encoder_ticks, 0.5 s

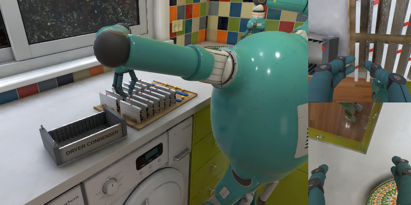R joints 72 105 -36 125 -63 99 -166, 311 -348 201, 1 1 -100, 84 54 1, 126, tips 0 -75 146, 12 74 147, -12 74 147. L joints 96 112 -81 125 -72 85 -40, 318 401 128, 0 0 -100, 27 -96 0, 18, tips 0 18 145, 12 -17 147, -12 -17 147. Torso joints 476. Base. Camera -514 767 525, 77 -46 -45, -52 -85 -3
2864,3238,1636,3472,1332,3177,156,126,0,-75,146,12,74,147,-12,74,147,3140,3317,1130,3475,1225,3016,1588,18,0,18,145,12,-17,147,-12,-17,147,476,0,0,2048

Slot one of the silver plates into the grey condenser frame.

2865,3237,1636,3472,1332,3178,156,126,0,-75,146,12,74,147,-12,74,147,3091,3316,1101,3491,1179,2948,1593,9,0,14,145,12,-12,147,-12,-12,147,476,0,0,2048
